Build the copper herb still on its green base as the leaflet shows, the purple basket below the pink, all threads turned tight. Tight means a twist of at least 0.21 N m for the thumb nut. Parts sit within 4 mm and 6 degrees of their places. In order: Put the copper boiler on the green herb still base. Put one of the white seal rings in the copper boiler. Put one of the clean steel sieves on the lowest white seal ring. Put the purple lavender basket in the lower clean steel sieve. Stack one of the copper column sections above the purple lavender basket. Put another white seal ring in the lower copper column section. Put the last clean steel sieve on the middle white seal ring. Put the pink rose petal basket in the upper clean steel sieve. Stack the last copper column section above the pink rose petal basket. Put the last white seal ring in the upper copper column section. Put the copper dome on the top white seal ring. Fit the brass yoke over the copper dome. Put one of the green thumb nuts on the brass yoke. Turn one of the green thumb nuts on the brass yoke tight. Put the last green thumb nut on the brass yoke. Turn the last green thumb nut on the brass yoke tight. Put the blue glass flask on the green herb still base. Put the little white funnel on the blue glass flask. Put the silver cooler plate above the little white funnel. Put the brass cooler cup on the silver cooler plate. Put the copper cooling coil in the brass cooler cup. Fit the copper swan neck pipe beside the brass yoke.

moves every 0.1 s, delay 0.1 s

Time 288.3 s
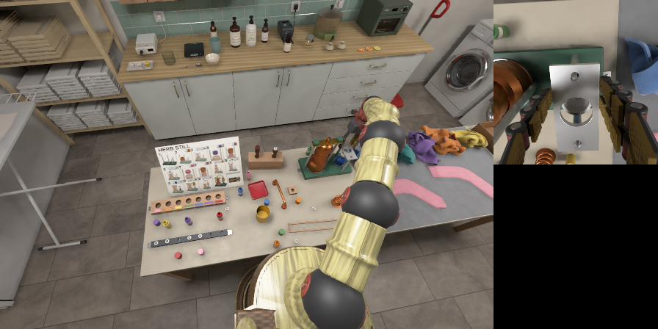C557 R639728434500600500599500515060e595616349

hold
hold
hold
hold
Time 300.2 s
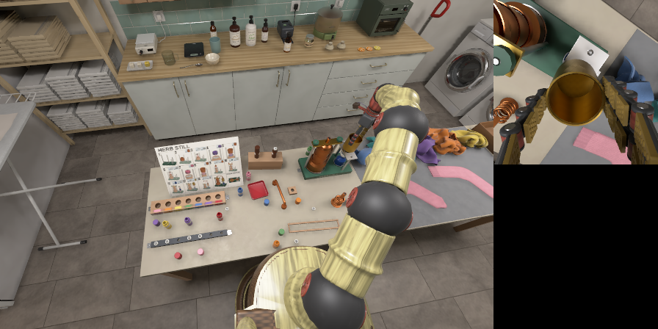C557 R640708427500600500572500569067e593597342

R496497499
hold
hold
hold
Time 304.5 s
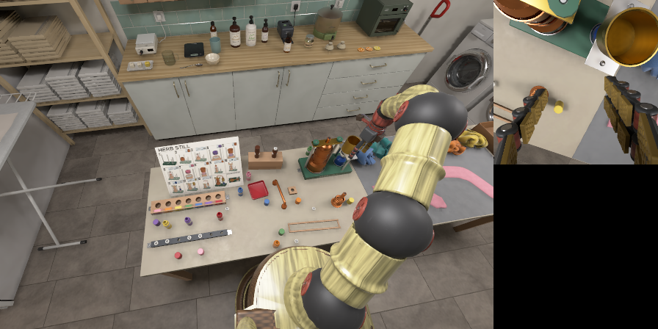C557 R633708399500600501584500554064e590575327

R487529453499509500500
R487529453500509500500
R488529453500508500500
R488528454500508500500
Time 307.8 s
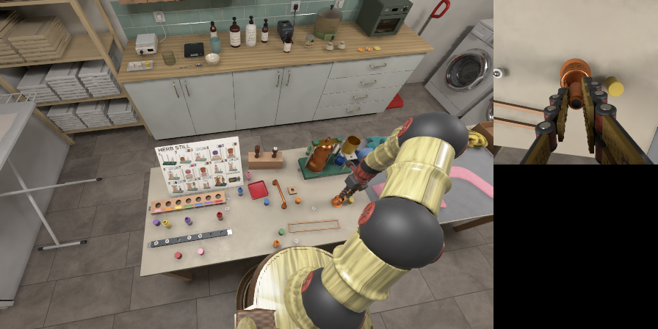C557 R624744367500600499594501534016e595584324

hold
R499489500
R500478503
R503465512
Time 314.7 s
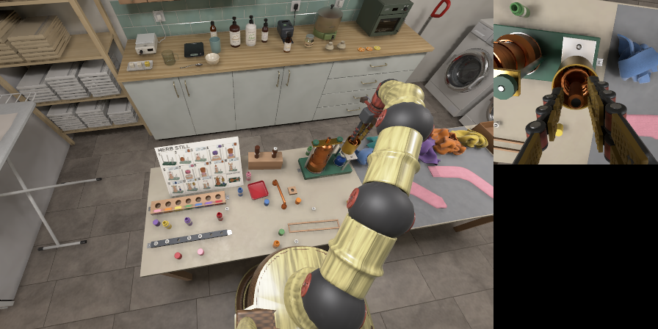C557 R639702427500600500595500532031e593593341

R499475498
R495462497500500500500
R488460492
R478467487
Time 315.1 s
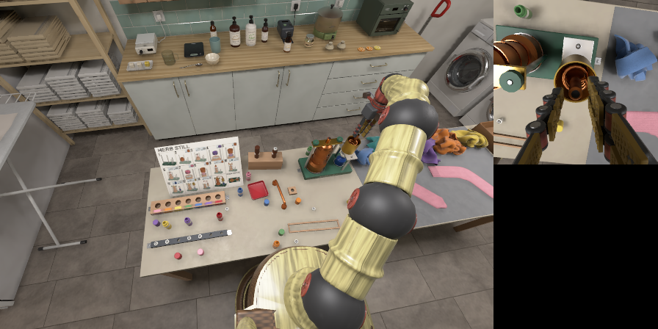C557 R638692426500600500595500532031e590585337

R468482482
R459502478
R455515476499501500500
R453523474
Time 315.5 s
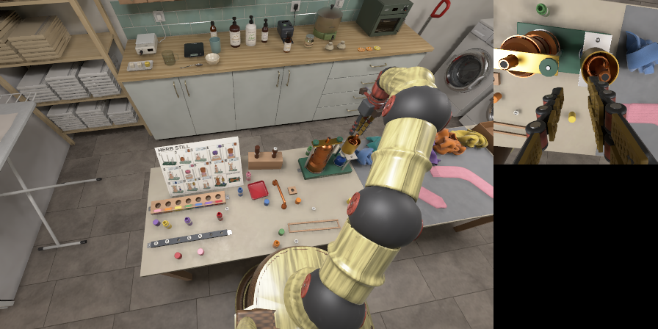C557 R625688420500600501595500531031e582573332

R453524475
R453526474
R454527474500501501500
R455529475
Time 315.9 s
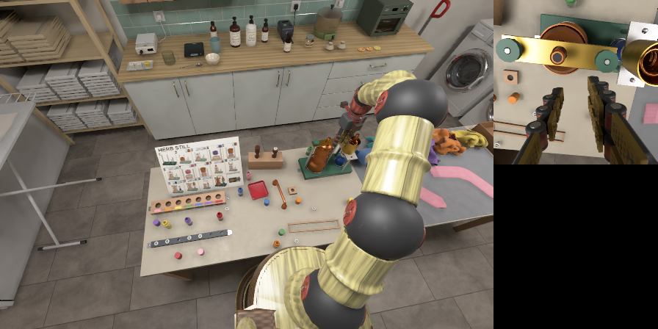C557 R606699410501600500595500531031e574569329

R456530476500501500500
R456532476
R456532477
R457533476
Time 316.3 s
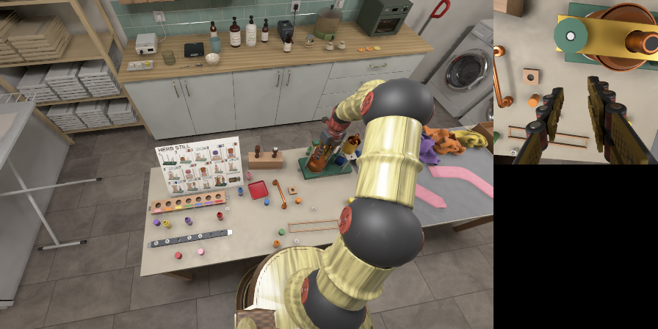C557 R588713400501600500596499529031e566569329

R457533476500501501500
R457533476
R458533477
R458533477
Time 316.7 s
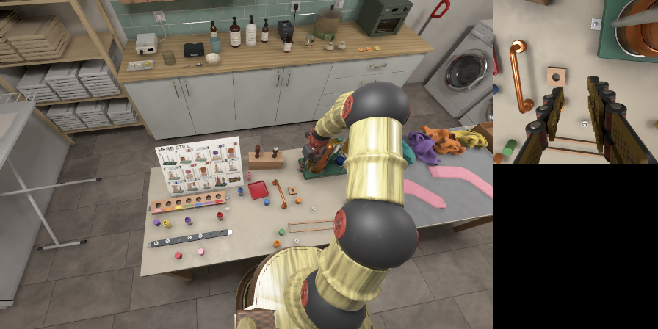C557 R571727391500600500596500529031e559573332

R458533476500501500500
R459531477
R462529478
R471522483
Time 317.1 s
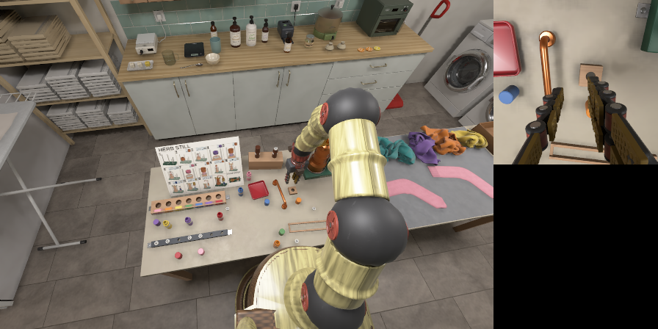C557 R554741382501600500596499528031e549580335

R481515488
R492506494
R498501497
hold
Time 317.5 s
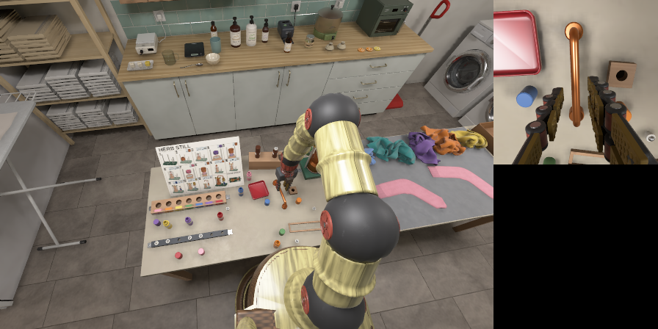C557 R547747378501600500596499528031e546582336

hold
hold
hold
R502499500
hold
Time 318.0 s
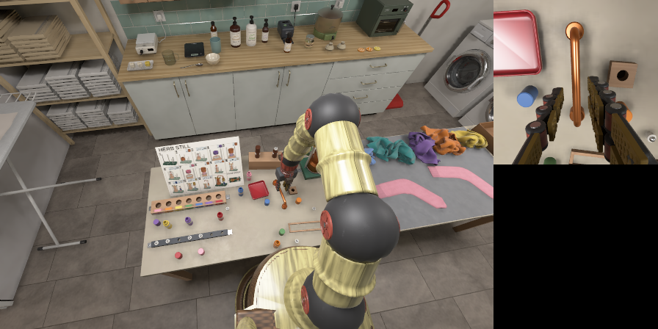C557 R546747379500600500596500528031e546583336

hold
hold
R501505500501501500500
R500513500501502501500
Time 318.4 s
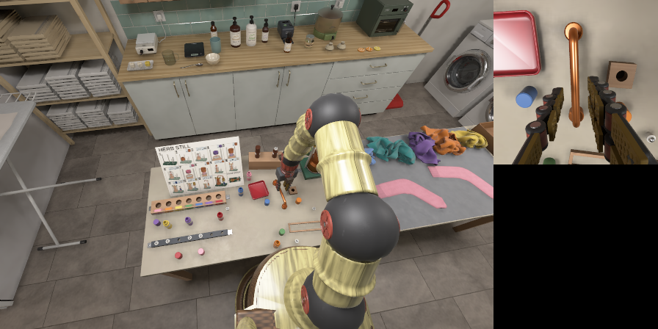C557 R547748379500600500596500527031e546583337

R500518499
R500517500
R501514499
R501511498
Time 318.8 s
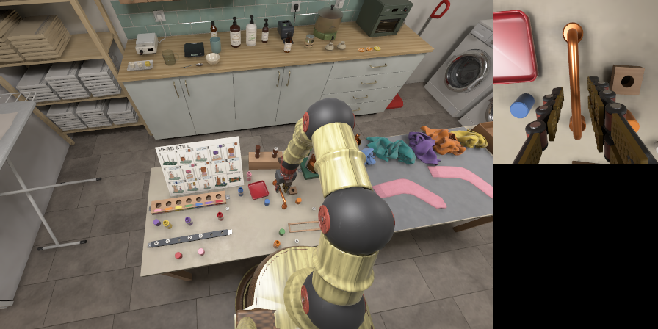C557 R547756379500600500597500526031e547590340

R501505498
hold
hold
R500498499500500500469
hold
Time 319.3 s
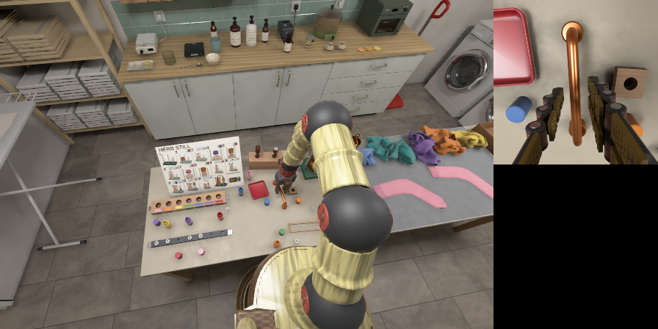C557 R547758379500600500597500526031e547591341

hold
R501499499
hold
hold
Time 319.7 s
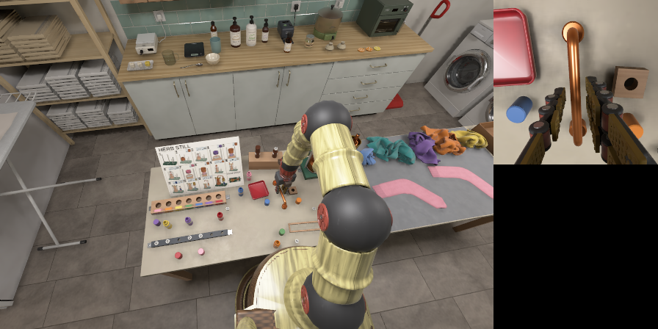C557 R547758379500600500597500526018e547591341

hold
hold
hold
hold
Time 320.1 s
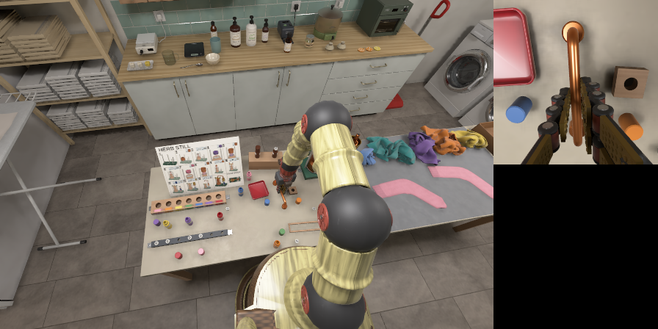C557 R547758379500600500597500526012e547591341

hold
hold
R502488500
R505477501500498500500
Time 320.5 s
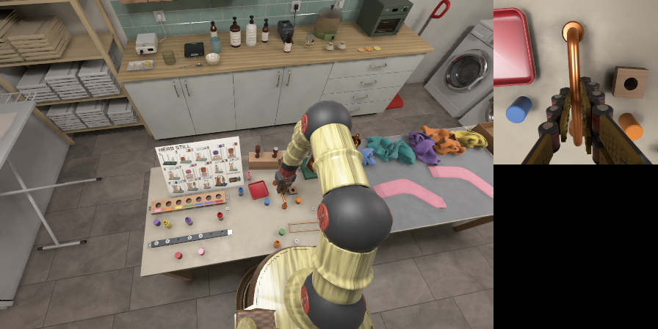C557 R547758379500600500597500526012e547590340

R513464506500493500500
R523456510500488500500
R531452515500485500500
R534454517500483500500
